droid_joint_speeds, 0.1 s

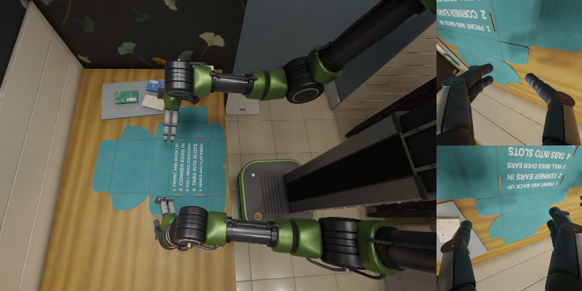R joints -2 14 87 -20 -87 -87, 613 -195 981, 24 34 -91, -9 94 33, 126, tips 0 -75 146, 12 74 147, -12 74 147. L joints -9 11 79 -18 -63 -74, 645 108 937, 44 -47 -76, 24 88 -41, 55, tips 0 37 146, 12 -35 147, -12 -35 147. Torso joints 792. Base. Camera 505 143 1675, -8 -33 -94, -100 6 7

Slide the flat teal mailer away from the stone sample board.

[0.02, 0.08, -0.60, -0.03, 0.50, 0.17, 0.00, 0.000, 0.000, 0.000, 0.000, 0.000, 0.000, 0.000, 0.000, 0.000, -0.02, -0.01, -0.08, -0.03, 0.08, 0.05, 0.56, 0.000, 0.000, 0.000, 0.000, 0.000, 0.000, 0.000, 0.000, 0.000, 0.000, 0.000, 0.000, 0.00]
